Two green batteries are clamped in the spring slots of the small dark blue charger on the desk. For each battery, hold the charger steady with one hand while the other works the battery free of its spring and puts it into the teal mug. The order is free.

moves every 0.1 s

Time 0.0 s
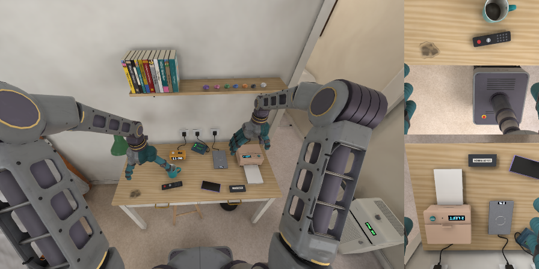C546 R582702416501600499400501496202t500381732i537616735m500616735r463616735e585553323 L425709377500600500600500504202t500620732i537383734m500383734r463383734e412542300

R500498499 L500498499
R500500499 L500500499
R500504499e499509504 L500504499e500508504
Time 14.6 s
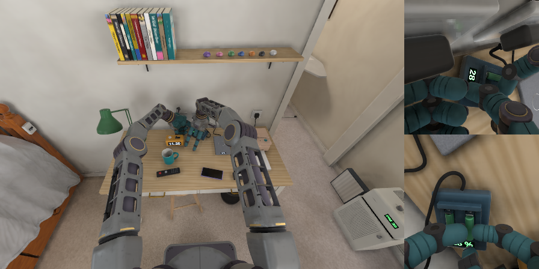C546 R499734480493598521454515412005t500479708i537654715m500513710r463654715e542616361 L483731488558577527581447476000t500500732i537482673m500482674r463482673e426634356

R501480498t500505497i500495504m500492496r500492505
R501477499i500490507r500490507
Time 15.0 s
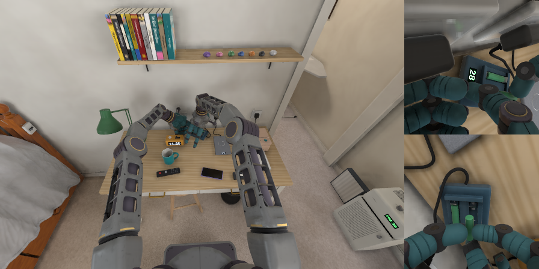C546 R499725480493598521454515412005t500479708i537644722m500512710r463643723e543611360 L483731488558577527581447476000t500500732i537482673m500482674r463482673e426634356

R500480499t500507497i500493504m500490495r500489507
R500487498t500505497i500493504m500492496r500489506
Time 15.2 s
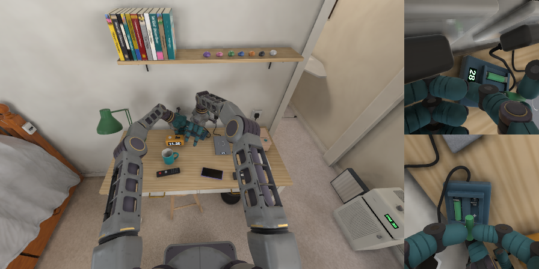C546 R499722481493598521454515412005t500479709i537641725m500512711r463637727e543609360 L483731488558577527581447476000t500500732i537482673m500482674r463482673e426634356

Ri500495503m500493496r500491504
R500499499t500503498i500494503m500495497r500495502
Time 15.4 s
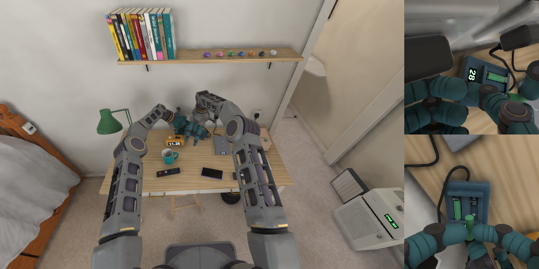C546 R499721480493598521454515412005t500479708i537638726m500512711r463630730e543608360 L483731488558577527581447476000t500500732i537482673m500482674r463482673e426634356

Rr500495502 Lt500496498
R500496497i500497502r500498501
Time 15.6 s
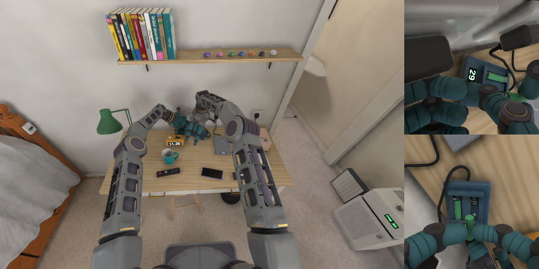C546 R499721480493598521454515412005t500479709i537634728m500512711r463628730e543609360 L483731488558577527581447476000t500500732i537482673m500482674r463482673e426634356

R495487485500500502500i500498501r500501500
R490476472501501503500i500500499m500496498r500505498
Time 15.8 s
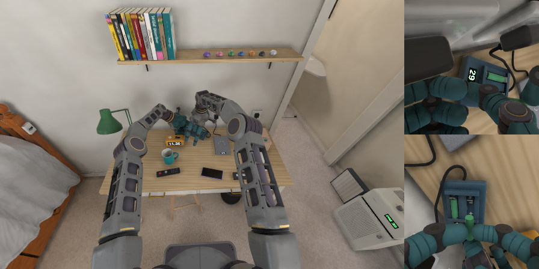C546 R498719477491597521454515413005t500479708i537633729m500512711r463629730e544605359 L483731487558577526581447476000t500500732i537482673m500482674r463482673e426634356

R485468462501501505500i500503498r500506497 L501503497500500501500t500496498
R481469457500501506500i500502499m500495497
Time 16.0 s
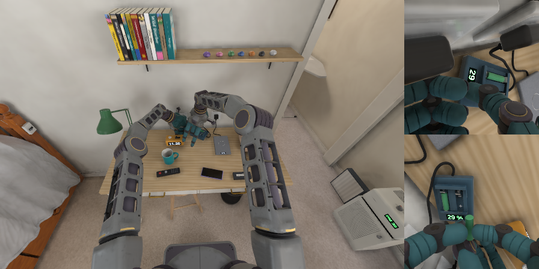C546 R494713469488597523452515413005t500479708i537635727m500512711r463633729e549592355 L483731488558577526581447476000t500500732i537482673m500482674r463482673e426635356

R478475457500501508500i500499500r500500499 L501503498
R473480458500501509500t500504498i500495502m500494497r500496502
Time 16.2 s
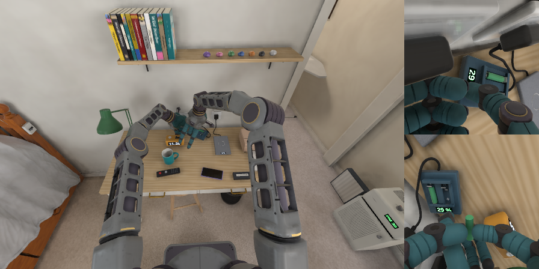C546 R489708461483595526450514414005t500479708i537633728m500512711r463632728e553582350 L483731488558577526581447476000t500500732i537482673m500482674r463482673e427635356

R470486458499502509500i500495502r500494503 L500503498
R467491459499502510500i500494503m500493496r500494503
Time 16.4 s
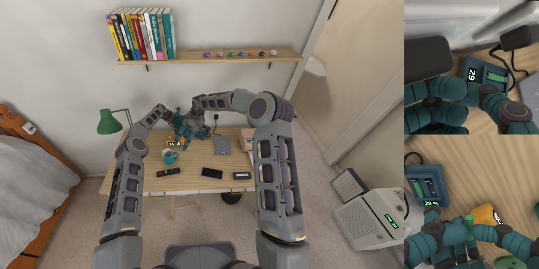C546 R482706453478594527448512416005t500479709i537631729m500512711r463629730e555574346 L483731488558577526581447476000t500500732i537482673m500482674r463482673e427636357

R465496459500501511500i500494503r500495502e506484489
R464498460501500511500e504486490
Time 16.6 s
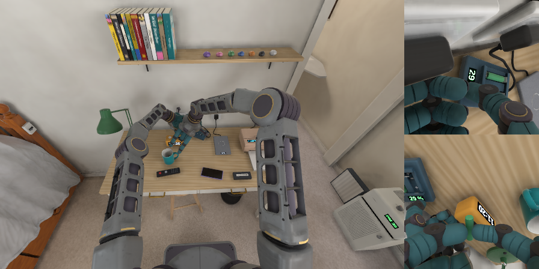C546 R474705445471591529446509416005t500479709i537627731m500512710r463626731e556569342 L483731488558577526581447476000t500500732i537482673m500482674r463482673e427635356

R463499461501501511500i500497501r500498501e503490493
R463501462502501511500
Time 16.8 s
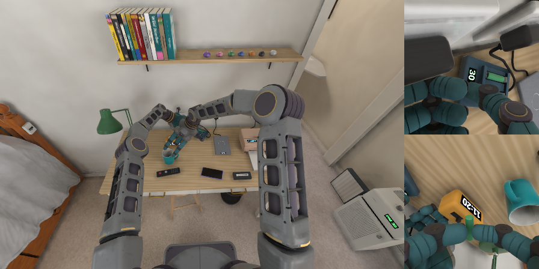C546 R467705437465588531444507417005t500479709i537625732m500512710r463625732e556565339 L483731488558577526581447476000t500500732i537482673m500482674r463482673e427636357

R463503463502501511500
R463504465502500511500
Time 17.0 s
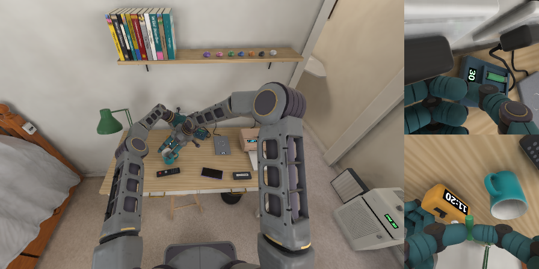C546 R459706430459584534443504418005t500479709i537625732m500512710r463625732e555562337 L483731488558577526581447476000t500500732i537482673m500482674r463482673e427636357

R466506470502500510500 Lt500497499
R470507475502500509500
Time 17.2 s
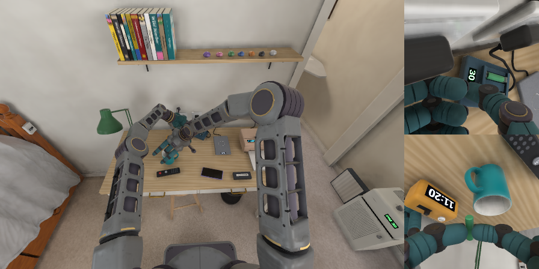C546 R452707424453581536442502419005t500479709i537625732m500512710r463625732e552560336 L483731488558577526581447476000t500500732i537482673m500482674r463482673e427636357

R474507481502500507500
R480507486502500505500
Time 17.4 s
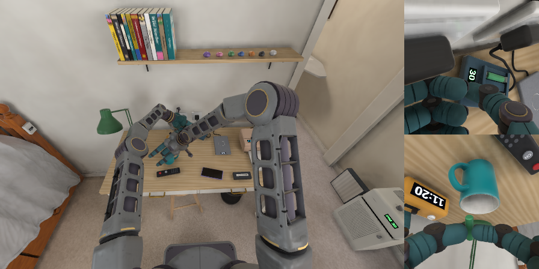C546 R448708422450578537441501419005t500479709i537625732m500512710r463625732e549560336 L483731488558577526581447476000t500500732i537482673m500482674r463482673e427635357

R487504491
R497501496500500501500
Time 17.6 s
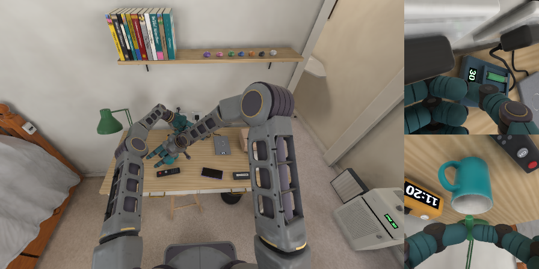C546 R444710420448577538441501419005t500479709i537625732m500512710r463625732e546560336 L483731488558577526581447476000t500500732i537482673m500482674r463482673e427635357

hold
Rt500503498m500495498r500501500
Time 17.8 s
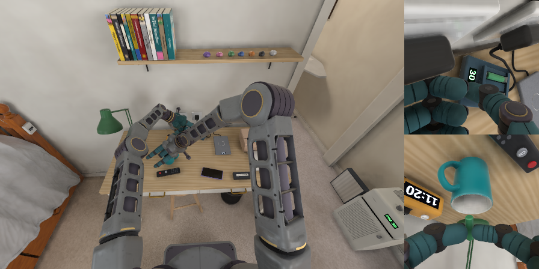C546 R444710420448577538441501419005t500479709i537625732m500512710r463625732e546560336 L483731488558577526581447476000t500500732i537482673m500482674r463482673e427635357

R500500500i500507497m500497498r500507497
R500507499i500512494r500512494
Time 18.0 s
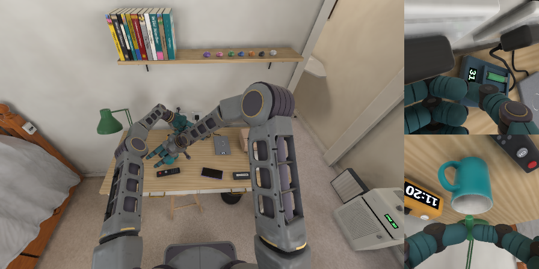C546 R444710420448577538441500419005t500479709i537628730m500512711r463628731e546560336 L483731488558577527581447476000t500500732i537482673m500482674r463482673e427635357

R501514498i500514493r500513493
R501516497i500511494m500496498r500511494
